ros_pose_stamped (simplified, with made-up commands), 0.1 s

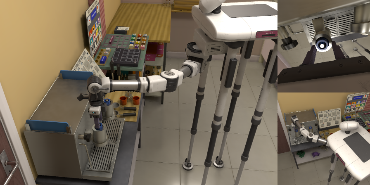R 833 312 309, 0 -1 -100, -24 -97 1, 47. Base. Camera 782 1364 1211, -12 -81 -57, -99 15 0
pose: {position: {x: 0.8333, y: 0.3122, z: 0.3090}, orientation: {x: 0.992, y: -0.123, z: 0.000, w: 0.005}}
gripper: {position: 0.0472}
base: {forward: 0.0000, left: 0.0000, turn_left: 0.000}

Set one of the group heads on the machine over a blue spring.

pose: {position: {x: 0.8185, y: 0.2794, z: 0.3199}, orientation: {x: 0.995, y: -0.096, z: 0.000, w: 0.006}}
gripper: {position: 0.0456}
base: {forward: -0.0001, left: 0.0000, turn_left: 0.000}
